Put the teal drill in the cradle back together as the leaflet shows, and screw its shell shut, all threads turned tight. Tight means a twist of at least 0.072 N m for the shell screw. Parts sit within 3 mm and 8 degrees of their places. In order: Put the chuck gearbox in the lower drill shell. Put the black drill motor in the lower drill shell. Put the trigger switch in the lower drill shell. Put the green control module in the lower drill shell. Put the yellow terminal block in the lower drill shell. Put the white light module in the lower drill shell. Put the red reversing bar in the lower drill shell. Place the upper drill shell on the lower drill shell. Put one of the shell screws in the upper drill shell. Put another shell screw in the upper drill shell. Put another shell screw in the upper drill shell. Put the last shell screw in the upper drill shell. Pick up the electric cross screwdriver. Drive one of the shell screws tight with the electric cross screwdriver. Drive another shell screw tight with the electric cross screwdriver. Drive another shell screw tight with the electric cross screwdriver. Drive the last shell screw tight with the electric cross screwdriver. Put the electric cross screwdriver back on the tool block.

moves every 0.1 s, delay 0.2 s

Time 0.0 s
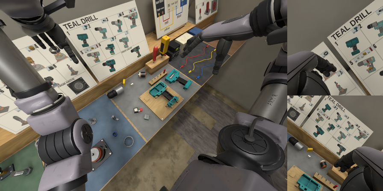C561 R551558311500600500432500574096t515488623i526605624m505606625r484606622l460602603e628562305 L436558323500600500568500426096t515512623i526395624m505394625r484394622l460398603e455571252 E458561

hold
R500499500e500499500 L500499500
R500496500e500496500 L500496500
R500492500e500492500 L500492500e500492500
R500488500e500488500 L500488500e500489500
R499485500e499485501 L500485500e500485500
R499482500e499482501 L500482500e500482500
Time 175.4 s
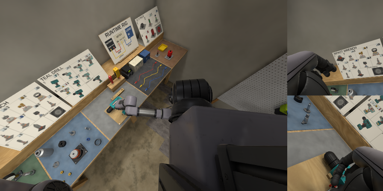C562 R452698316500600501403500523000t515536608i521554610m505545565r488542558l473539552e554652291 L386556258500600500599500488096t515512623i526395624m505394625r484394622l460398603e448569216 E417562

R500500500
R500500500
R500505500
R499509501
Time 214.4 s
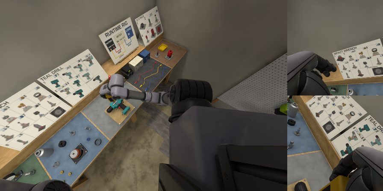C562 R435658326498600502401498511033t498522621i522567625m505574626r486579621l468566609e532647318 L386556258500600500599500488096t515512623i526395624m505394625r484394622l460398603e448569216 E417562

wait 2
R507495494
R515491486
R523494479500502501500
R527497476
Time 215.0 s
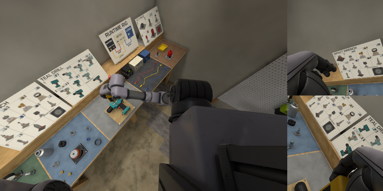C562 R436657326498600502401498511033t497522621i522567625m505574626r486580621l468566609e533647317 L386556258500600500599500488096t515512623i526395624m505394625r484394622l460398603e448569216 E417562

R528500476499502501500
R524500479
R518501484500501500500
R511502489500501500500
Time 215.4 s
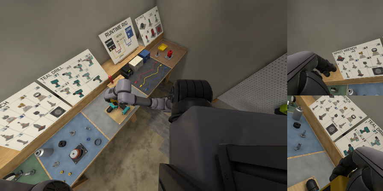C562 R447656316496600501401496513033t497522621i522566625m505574626r486580621l468566609e541651306 L386556258500600500599500488096t515512623i526395624m505394625r484394622l460398603e447569216 E417562

R506501495t513541485m500483494r501493500
hold
hold
hold
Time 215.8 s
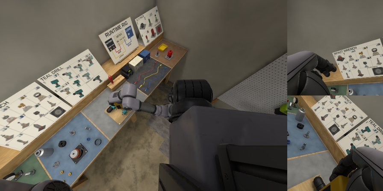C562 R453656311495600501401495515033t497522621i522566624m505574626r486580622l468566609e545653295 L386556258500600500599500488096t515512623i526395624m505394625r484394622l460398603e448569216 E417562

hold
hold
R497502501
R496504502
R497504502
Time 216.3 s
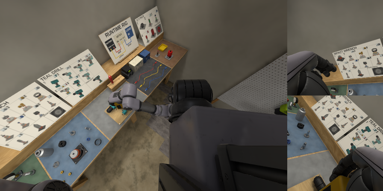C562 R453656311496600501401496514033t496522621i522566624m505574626r486580622l468566609e545653295 L386556258500600500599500488096t515512623i526395624m505394625r484394622l460398603e448569216 E417562

R499503501
hold
R500500500
hold
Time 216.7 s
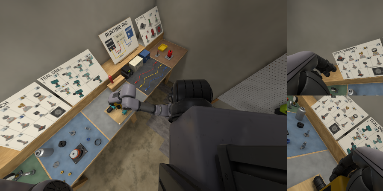C562 R451659311496600501401496514033t496522621i522566624m505574626r486580622l468566609e546653296 L386556258500600500599500488096t515512623i526395624m505394625r484394622l460398603e448569216 E417562

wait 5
R500501500
R500503500
R500506499
R501507499
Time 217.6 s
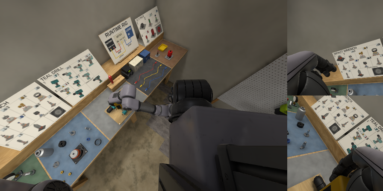C562 R451659311495600501401495514032t495523621i522566624m505574626r486580622l468566609e546653295 L386556258500600500599500488096t515512623i526395624m505394625r484394622l460398603e448569216 E417562

R502508498t517540486r502492498
hold
R502509498499501499500
R503509498
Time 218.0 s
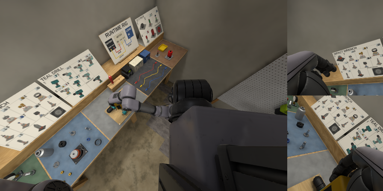C562 R451659311495600502401495514032t495523621i522565624m505573625r486580622l468566609e546653293 L386556258500600500599500488096t515512623i526395624m505394625r484394622l460398603e448569216 E417562

Rt523543484i499482493m500485495r500494499
hold
hold
hold
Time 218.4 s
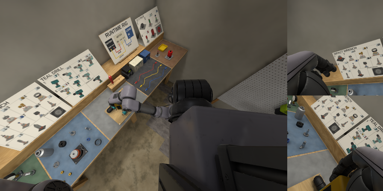C562 R452660311495600502401495515033t498522621i522566624m505573625r486579621l468566609e546653292 L386556258500600500599500488096t515512623i526395624m505394625r484394622l460398603e448569216 E417562

R501508499499501500500
hold
R501509499
hold
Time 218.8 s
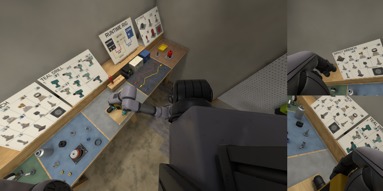C562 R452660311495600502401495516035t504523622i523570625m505574625r486578621l468566609e546653292 L386556258500600500599500488096t515512623i526395624m505394625r484394622l460398603e448569216 E417562

hold
hold
hold
hold
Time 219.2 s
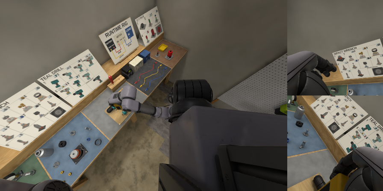C562 R452660311495600502401495516035t504523622i523570625m505574625r486578621l468566609e546653292 L386556258500600500599500488096t515512623i526395624m505394625r484394622l460398603e448569216 E417562

hold
R502508499499501500500
hold
R501508499
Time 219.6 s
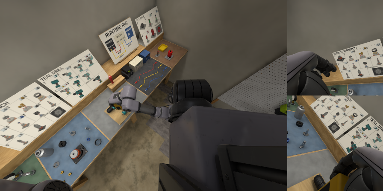C562 R452660311496600502401495516035t505523622i523570625m505574625r486578621l468566609e546653292 L386556258500600500599500488096t515512623i526395624m505394625r484394622l460398603e448569216 E417562

hold
R501508499
hold
R501509499
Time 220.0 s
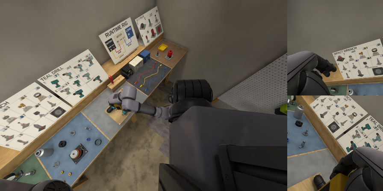C562 R452660311496600502402495517035t505523622i523570625m505574625r486578621l468566609e546653292 L386556258500600500599500488096t515512623i526395624m505394625r484394622l460398603e448569216 E417562

hold
hold
R502508498t519542484i498479493m500482495r501493499
R502508498499502500500
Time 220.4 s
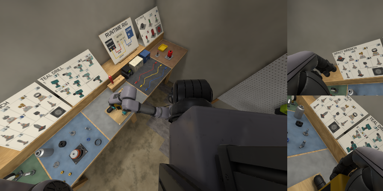C562 R452661311495600502401495516033t497523621i522567624m505575625r486581621l468566609e547653292 L386556258500600500599500488096t515512623i526395624m505394625r484394622l460398603e448569216 E417562

R500499499500500500500t526543484i499483495
Rt527543484
hold
Rt527544483m500483495
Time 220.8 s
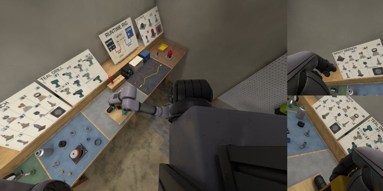C562 R452660311495600502401495513033t497523621i522566624m505575626r486581621l468566609e547653294 L386556258500600500599500488096t515512623i526395624m505394625r484394622l460398603e448569216 E417562

hold
R500500500500501500500
R501500500500496500500t527545482r500493499
R502499500500491500500
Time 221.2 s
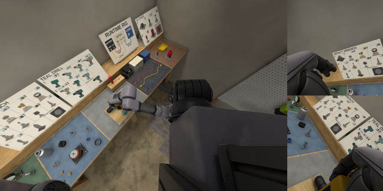C562 R452660311496600502401495512033t498522621i522566625m505575626r486581621l468566609e547653294 L386556258500600500599500488096t515512623i526395624m505394625r484394622l460398603e448569216 E417562

R503498500500489501500
R503498500500489501500t524545481i498479492r500494499
R502498500500489501500
R501498500500488501500t519544481i498476491r500494499
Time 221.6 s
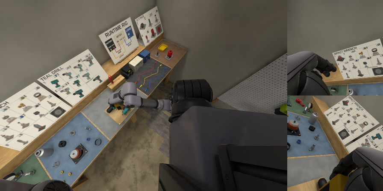C562 R453660311496600501400496495035t505523623i523570626m505575626r486579621l468566609e550650306 L386556258500600500599500488096t515512623i526395624m505394625r484394622l460398603e448569216 E417562

R502498501500488501500
R502498501499490501500t513543481i498474491r500496500
R501498500499495501500
Rt508543480i498472490r500497500
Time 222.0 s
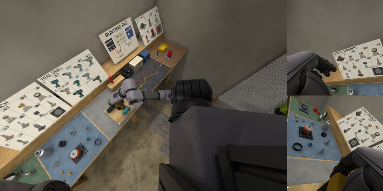C562 R454660311496600501403496476036t514523624i523572626m505574626r487576621l468566609e554642322 L386556258500600500599500488096t515512623i526395624m505394625r484394622l460398603e448569216 E417562

Rt506543481r500497500
hold
R500498500500499500500t506543481r500496500
R500498501500493500500
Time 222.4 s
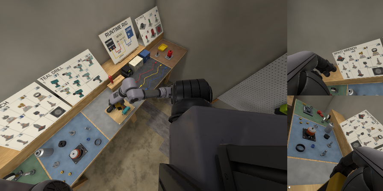C562 R454660311495600500404495473036t513522624i523572626m505574626r487575621l468566609e555639327 L386556258500600500599500488096t515512623i526395624m505394625r484394622l460398603e448569216 E417562

R501499501500489501500t505543481
hold
R500500500499498500500t505543481r500495499
hold
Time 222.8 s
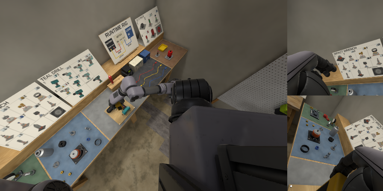C562 R454659311495600500407495463036t511523624i523572626m505574626r487576622l468566609e556634334 L386556258500600500599500488096t515512623i526395624m505394625r484394622l460398603e448569216 E417562

Rt506542482i498474491
R500500499
hold
R500499500
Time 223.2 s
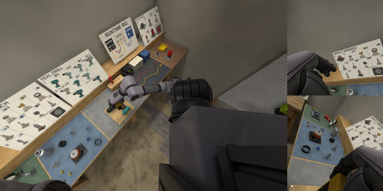C562 R454660311495600500407495462035t508523623i523571625m505574626r487577622l468566609e556633335 L386556258500600500599500488096t515512623i526395624m505394625r484394622l460398603e448569216 E417562

R500497500
R500495500t508542482r501494499
R499495500
R499496500
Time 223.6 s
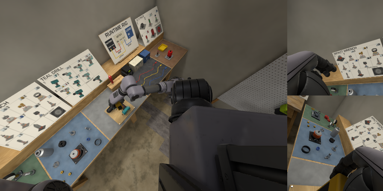C562 R454659311495600499407495463035t507523623i523571625m505574626r486578622l468566609e556632336 L386556258500600500599500488096t515512623i526395624m505394625r484394622l460398603e448569216 E417562

hold
hold
R502494502500506500500
R503490505500513500500
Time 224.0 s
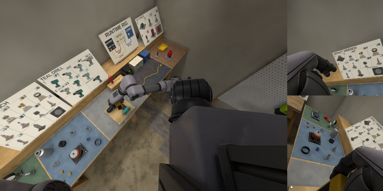C562 R454658311495600499407495463035t505523623i523570625m505575626r486578622l468566609e555632337 L386556258500600500599500488096t515512623i526395624m505394625r484394622l460398603e448569216 E417562

R505492508500519501500
R506497509500522501500
R507499509501524500500
R506499509501524500500
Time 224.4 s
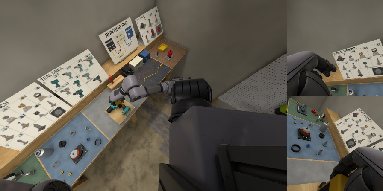C562 R456655314494600500401494487035t504523623i523570625m505575626r486578622l468566609e559634333 L386556258500600500599500488096t515512623i526395624m505394625r484394622l460398603e448569216 E417562

R506499508501525500500
R506499509501524499500t510542483i498477492
R505499509500524500500
R506499510501524500500
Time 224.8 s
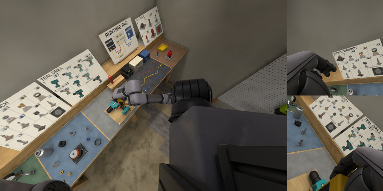C562 R459655318495600502403495524035t504523623i523570625m505575626r486578622l468566609e557646312 L386556258500600500599500488096t515512623i526395624m505394625r484394622l460398603e447569216 E417562

R506500509501522499500
R504501507501520499500
R503501506501515500500
R503502503501510500500
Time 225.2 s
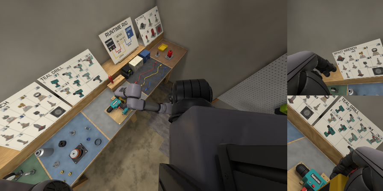C562 R461655322496600503414495551035t504523623i523570625m505575626r486578622l468566609e553651299 L386556258500600500599500488096t515512623i526395624m505394625r484394622l460398603e448569216 E417562

R502502502501505499500
hold
hold
hold
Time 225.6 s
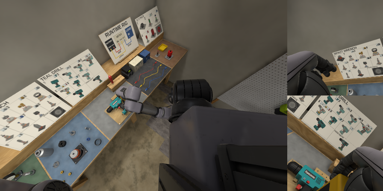C562 R462656323497600505422495562035t504523623i523570625m505575626r486578622l468566609e550652291 L386556258500600500599500488096t515512623i526395624m505394625r484394622l460398603e448569216 E417562

R498501501
R498502502
R499503502
R500503501
R500502500
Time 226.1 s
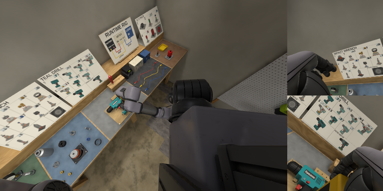C562 R461657323497600505422495562035t504523623i523570625m505575626r486578622l468566609e550652292 L386556258500600500599500488096t515512623i526395624m505394625r484394622l460398603e448569216 E417562

hold
hold
hold
R500500500
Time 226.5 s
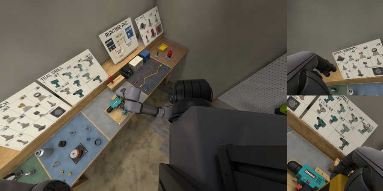C562 R461658323497600505422495562035t504523623i523570625m505575626r486578622l468566609e551652292 L386556258500600500599500488096t515512623i526395624m505394625r484394622l460398603e448569216 E417562

R500503500500501500500
R500506501
R499506500
R500508499
hold
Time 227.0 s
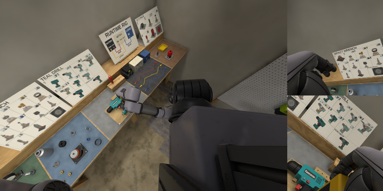C562 R461659324497600505422494562034t503523622i523570625m505575626r486579622l468566609e551652291 L386556258500600500599500488096t515512623i526395624m505394625r484394622l460398603e448569216 E417562

R501508499t514542484i498478493m500482494
R501509499
hold
Rt516542483m500483495r500493499
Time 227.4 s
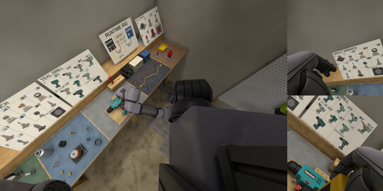C562 R461660324497600505422494562034t502523622i523570625m505575626r486579622l468566609e551652290 L386556258500600500599500488096t515512623i526395624m505394625r484394622l460398603e448569216 E417562

hold
R502508499499501500500
hold
R501509499
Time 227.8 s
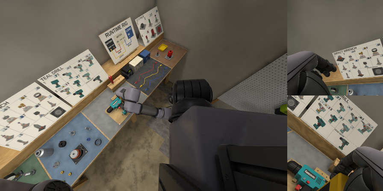C562 R461660324497600505422494563035t506523623i523571625m505575626r486578622l468566609e551652290 L386556258500600500599500488096t515512623i526395624m505394625r484394622l460398603e448569216 E417562

hold
hold
R502508499
hold
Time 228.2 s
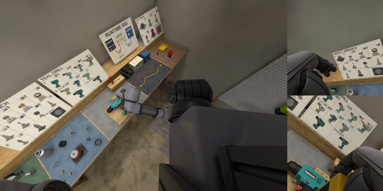C562 R461660324496600505423494563035t507523623i523571625m505575626r486578622l468566609e551652290 L386556258500600500599500488096t515512623i526395624m505394625r484394622l460398603e448569216 E417562

R502508499
hold
R501509499500501500500
hold
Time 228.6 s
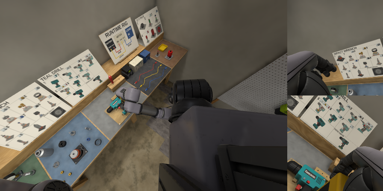C562 R461660324496600505423494563035t507523623i523571625m505575626r486578622l468566609e551652290 L386556258500600500599500488096t515512623i526395624m505394625r484394622l460398603e448569216 E417562

hold
hold
hold
hold
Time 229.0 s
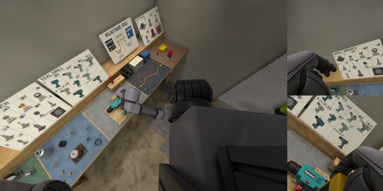C562 R461660324496600505423494564035t507523623i523571625m505575626r486578622l468566609e551653289 L386556258500600500599500488096t515512623i526395624m505394625r484394622l460398603e448569216 E417562

R502509499
hold
hold
hold
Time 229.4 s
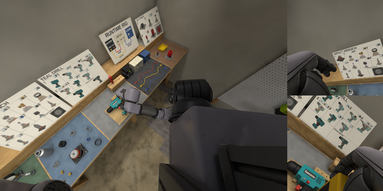C562 R461660324496600505423494564035t505523623i523571625m505575626r486579622l468566609e551653289 L386556258500600500599500488096t515512623i526395624m505394625r484394622l460398603e448569216 E417562

R501508499499502499500t523543483i499482494
hold
R500499499500500500500t526544483
hold
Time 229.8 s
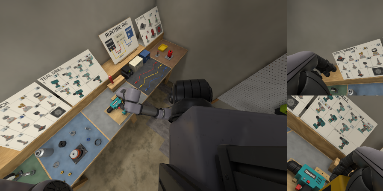C562 R461661324496600505423494563033t497523621i522566624m505575626r486580622l468566609e552652290 L386556258500600500599500488096t515512623i526395624m505394625r484394622l460398603e448569216 E417562

hold
Rt526545482r500492499
hold
R501500500500500500500
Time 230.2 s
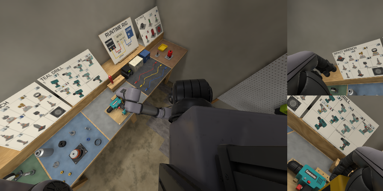C562 R461660323496600505421494561034t499522622i522567625m505575626r486580622l468566609e552652291 L386556258500600500599500488096t515512623i526395624m505394625r484394622l460398603e448569216 E417562

R501499500500495500500t526545481m500483494r500493499
R501499500500491501500
R501498499501489501500
R501497499501488501500
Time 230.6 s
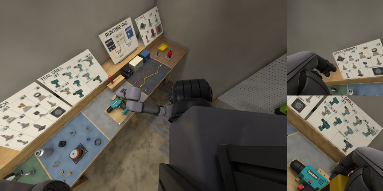C562 R461660323496600505416494555035t503522623i522568625m505575626r486579622l468566609e554651295 L386556258500600500599500488096t515512623i526395624m505394625r484394622l460398603e448569216 E417562

R501498500500489501500i498477492r500494499
R502498501500489501500
R501498500500488501500
R501498500500490501500t512544480i498474491r500495499
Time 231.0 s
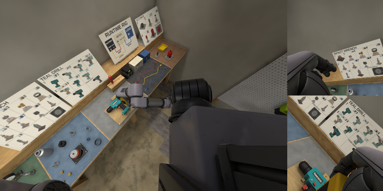C562 R462660323495600504407494537036t512522623i523571626m505574626r487576622l468566609e561646310 L386556258500600500599500488096t515512623i526395624m505394625r484394622l460398603e447569216 E417562

R501498500500495501500t509544481r500496499
Rt506543481i498472491
hold
Rt505543481m500485495
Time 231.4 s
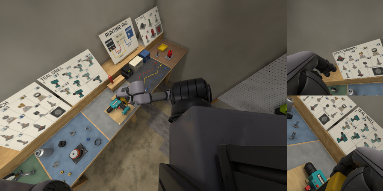C562 R463660323495600503403494524036t516523624i523573626m505573626r487574621l468566609e567637324 L386556258500600500599500488096t515512623i526395624m505394625r484394622l460398603e447569216 E417562

R499497500
R499496500t504543481
R499496501
R500496501t503543481i498473491
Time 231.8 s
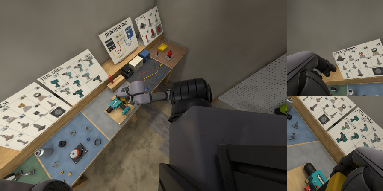C562 R462659323494600504403493525036t514523624i523573626m505574626r487575621l468566609e566637324 L386556258500600500599500488096t515512623i526395624m505394625r484394622l460398603e448569216 E417562

R500496500
hold
R500498500
Rt506542482m500483494
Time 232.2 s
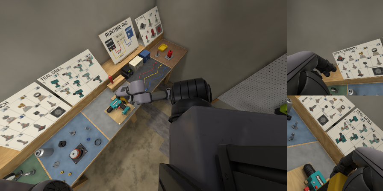C562 R462658323494600504403493525035t510523623i523572626m505575626r487577621l468566609e566636326 L386556258500600500599500488096t515512623i526395624m505394625r484394622l460398603e448569216 E417562

hold
R498496503500501500500
R494488510500504500500
R486483521500508500500
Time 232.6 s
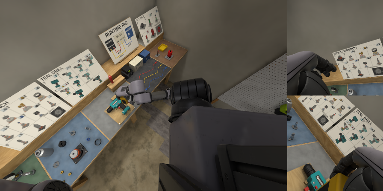C562 R462658323494600503403493525035t507523623i523571626m505575626r486577622l468566609e566636326 L386556258500600500599500488096t515512623i526395624m505394625r484394622l460398603e448569216 E417562

R478489533500513500500
R474496542500517500500
R474498547500516500500
R477498550500514500500i498476492r501494499
